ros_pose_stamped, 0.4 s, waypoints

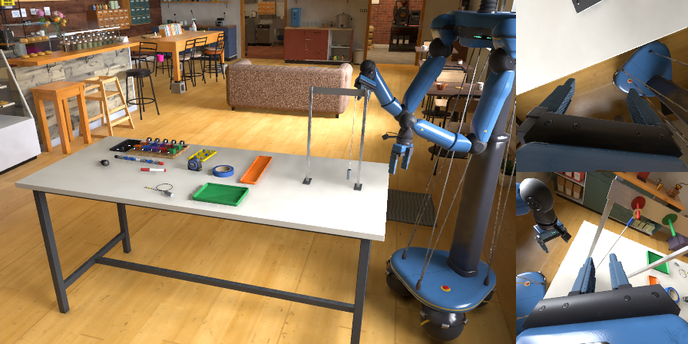R 524 -125 1256, 41 73 -54, 88 -16 44, 28. L 439 116 981, 7 -2 -100, -88 -47 -5, 94. Base. Camera 1472 1767 1731, -20 -90 -38, -97 22 0
right_pose: {position: {x: 0.5237, y: -0.1248, z: 1.2559}, orientation: {x: -0.605, y: -0.636, z: -0.464, w: 0.120}}
right_gripper: {position: 0.0281}
left_pose: {position: {x: 0.4389, y: 0.1164, z: 0.9812}, orientation: {x: -0.857, y: 0.514, z: -0.033, w: 0.008}}
left_gripper: {position: 0.0940}
base: {forward: 0.0000, left: 0.0000, turn_left: 0.000}

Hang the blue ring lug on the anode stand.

right_pose: {position: {x: 0.5511, y: -0.1227, z: 1.3215}, orientation: {x: -0.721, y: -0.463, z: -0.456, w: 0.240}}
left_pose: {position: {x: 0.4390, y: 0.1164, z: 0.9812}, orientation: {x: -0.857, y: 0.514, z: -0.033, w: 0.008}}
